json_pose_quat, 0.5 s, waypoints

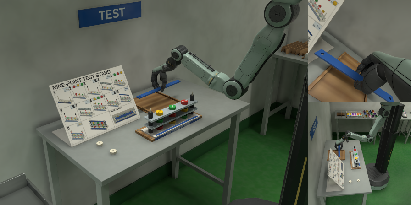R 671 -145 110, 1 0 -100, 91 -42 1, 20, tips 19 37 148, 30 76 150, 8 77 149, -14 51 67. Base. Camera 25 1521 863, 34 -84 -43, -93 -38 0
{"arm": {"position": [0.671, -0.145, 0.110], "rotation": [0.003, 0.841, 0.541, 0.004], "gripper": 0.020, "thumb": [0.019, 0.037, 0.148], "index": [0.030, 0.076, 0.150], "middle": [0.008, 0.077, 0.149], "ring": [-0.014, 0.051, 0.067]}, "base": [0.000, 0.000, 0.000]}

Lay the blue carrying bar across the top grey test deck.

{"arm": {"position": [0.577, -0.052, 0.160], "rotation": [-0.003, 0.843, 0.538, 0.000], "gripper": 0.005, "thumb": [0.022, 0.062, 0.140], "index": [0.029, 0.063, 0.146], "middle": [0.007, 0.066, 0.145]}}
